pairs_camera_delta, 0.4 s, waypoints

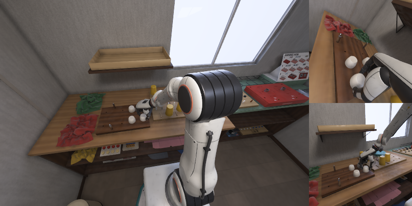R -93 110 850, -3 69 72, -85 -40 35, 30, tips 22 31 176, 22 100 178, 9 64 89, -15 61 79, -31 59 72. Base. Head -8 45. Camera 1590, 0 -71 -70

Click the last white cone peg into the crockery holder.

position x=+0 y=+8 z=+8 grip=-15 thumb thumb_x=+3 thumb_y=+25 thumb_z=-6 index index_x=+3 index_y=-23 index_z=-6 middle middle_x=+0 middle_y=+0 middle_z=+0 ring ring_x=+0 ring_y=+0 ring_z=+0 little little_x=+1 little_y=-1 little_z=+1 | base forward=+0 left=+0 turn_left=+0.0
